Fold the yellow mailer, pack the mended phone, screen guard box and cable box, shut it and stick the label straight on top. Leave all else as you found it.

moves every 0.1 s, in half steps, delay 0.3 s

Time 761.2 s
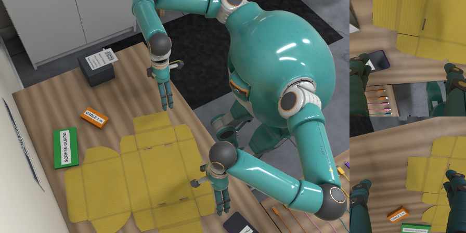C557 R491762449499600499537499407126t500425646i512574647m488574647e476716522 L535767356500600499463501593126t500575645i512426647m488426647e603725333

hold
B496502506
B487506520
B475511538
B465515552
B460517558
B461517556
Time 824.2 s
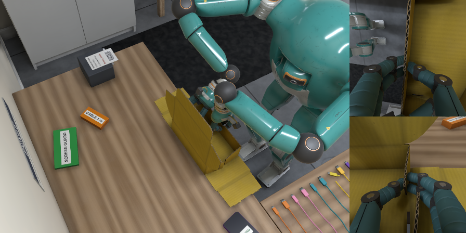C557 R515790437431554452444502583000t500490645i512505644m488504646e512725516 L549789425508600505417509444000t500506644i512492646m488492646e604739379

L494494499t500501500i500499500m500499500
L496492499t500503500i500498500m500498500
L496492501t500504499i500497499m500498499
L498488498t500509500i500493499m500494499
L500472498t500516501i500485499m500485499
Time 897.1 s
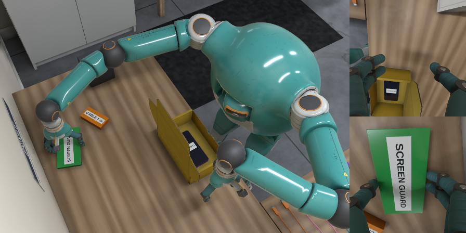C557 R405795408500600500402500479083t500439645i512539647m488538647e449737468 L539759353500600500419500441078t500548646i512453646m488453647e606712324

Ri500488499m500488499
Rt500515501
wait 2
R500482502t500507501i500494500m500494500
R500462502t500501500i500501500m500501500
R498452500t500499500i500502500m500502500
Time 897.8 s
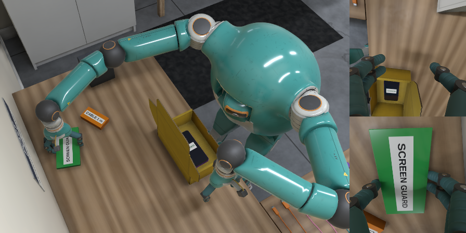C557 R405795408500600500402500479079t500444645i512541647m488540647e449737468 L539759353500600500419500441078t500548646i512453646m488453647e606712324

R500458498t500498500i500503500m500503500
R500474500t500497500i500503500m500503500
R500490500t500494500i500511500m500512500
Rt500488500i500518500m500518500
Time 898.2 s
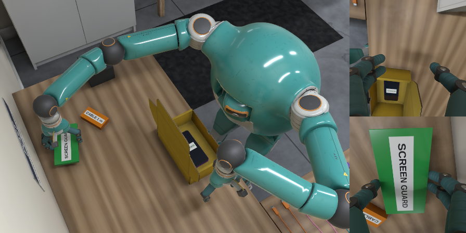C557 R405787408500600500402500479083t500443645i512543647m488542647e449734468 L539759353500600500419500441078t500548646i512453646m488453647e606712324

Rt500494500
Rt500501500m500509499
hold
hold
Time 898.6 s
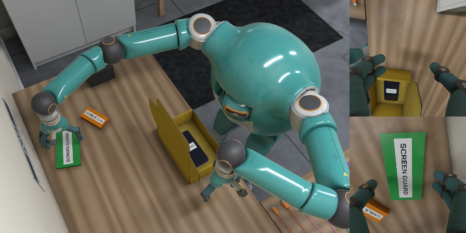C557 R405785408500600500402500479105t500434645i512556647m488556647e449732468 L539759353500600500419500441078t500548646i512453646m488453647e606712324

R508502501500502500500
R514502502500504500500
R510500502500504500500
hold
hold
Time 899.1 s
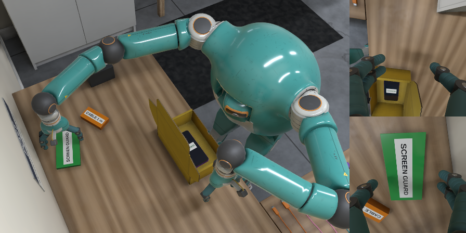C557 R405785408500600500402500479107t500437645i512562647m488561647e449732469 L539759353500600500419500441078t500548646i512453646m488453647e606712324

hold
R500518498
R500534500
R500540500
R500536500
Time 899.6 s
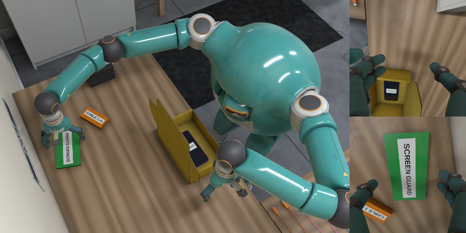C557 R407785408500600500402500481107t500437645i512562647m488561647e448732470 L539759353500600500419500441078t500548646i512453646m488453647e606712324

R500532500
R500526500
R500516500
hold
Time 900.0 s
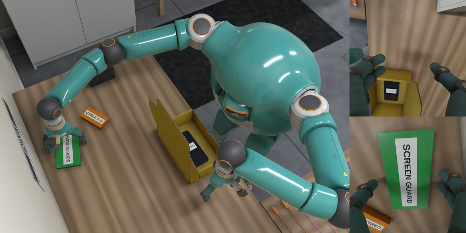C557 R407792408500600500402500481107t500437645i512562647m488561647e449736470 L539759353500600500419500441078t500548646i512453646m488453647e606712324

hold
Ri500499500
Rt500505500i500496500m500495500
R500504502t500506500i500495500
